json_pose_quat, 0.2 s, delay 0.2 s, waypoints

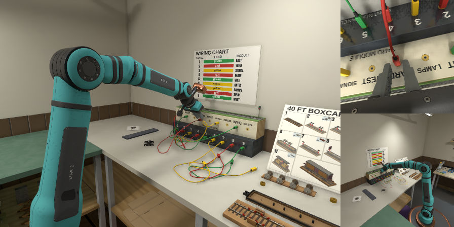R 801 -360 150, 58 -37 -72, 54 84 0, 21. Camera -335 -447 417, 95 22 -21, 22 -97 0
{"arm": {"position": [0.801, -0.360, 0.150], "rotation": [0.359, 0.259, 0.891, -0.105], "gripper": 0.021}}

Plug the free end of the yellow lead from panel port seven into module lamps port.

{"arm": {"position": [0.730, -0.327, 0.190], "rotation": [0.367, 0.200, 0.904, -0.083], "gripper": 0.025}}
